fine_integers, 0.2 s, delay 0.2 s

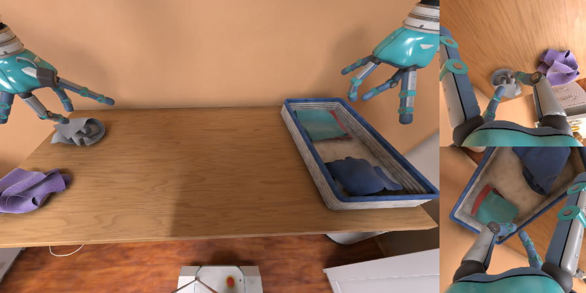R 476 -328 165, 1 5 -100, -3 100 5, 11, tips 0 -1 119, 98 0 106, 0 23 123, -98 0 107. L 434 339 145, 6 2 -100, -94 -32 -6, 28, tips 0 12 123, 98 0 107, 0 -29 123, -99 0 106. Base. Head 0 48. Camera 155 0 354, 67 0 -74, 0 -100 0
47621,-32837,16472,-496,31252,761,1082,0,-84,11948,9841,0,10647,0,2338,12327,-9769,0,10664,43370,33863,14492,-25151,17985,-638,2772,0,1165,12320,9827,0,10661,0,-2947,12313,-9893,0,10595,0,0,0,5,8382

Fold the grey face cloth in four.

47615,-32823,16480,-497,31251,760,1083,0,-68,11939,9904,0,10552,0,2359,12272,-9833,0,10583,42874,38284,12113,-23180,17929,-2403,2744,0,1169,12319,9867,0,10649,0,-2917,12319,-9928,0,10559,-10,0,-5,23,8378
